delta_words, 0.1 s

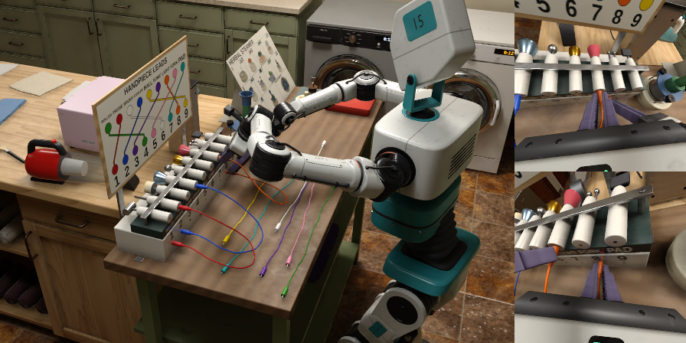R -85 1070 1641, -66 73 -15, 31 45 84, 11. L -108 981 1580, -44 78 45, 35 -31 88, 11. Base. Camera 1119, 0 55 84, 100 0 0

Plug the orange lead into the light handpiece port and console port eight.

R away 1 open 15 L away 1 open 10
